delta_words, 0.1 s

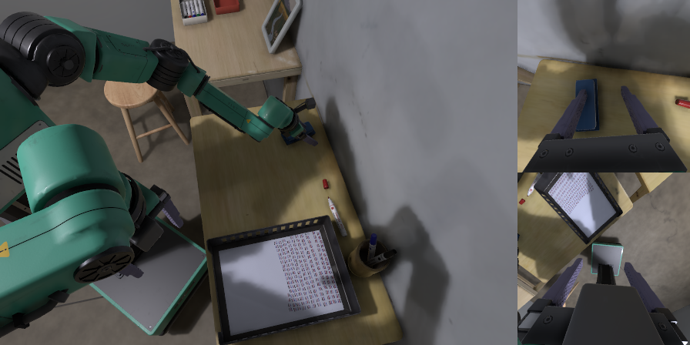R -160 450 119, 0 100 0, -55 0 -83, 80. L 156 807 580, 53 81 25, 43 0 -90, 65. Camera 854, -1 88 48, 100 1 0

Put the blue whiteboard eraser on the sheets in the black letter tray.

R left 1 near 1 tipaway 0 L right 1 down 14 away 1 tipaway 0
